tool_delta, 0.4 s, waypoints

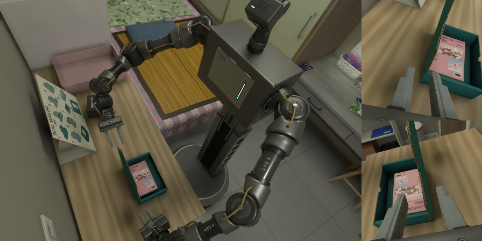R -165 1022 548, 41 51 -76, -88 0 -47, 40. L -9 1056 235, -49 53 69, 81 0 59, 22. Base. Camera 1227, 11 82 57, 99 -14 0

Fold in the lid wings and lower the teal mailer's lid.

R503503567500501499460 L522478534500505500500 B500500500
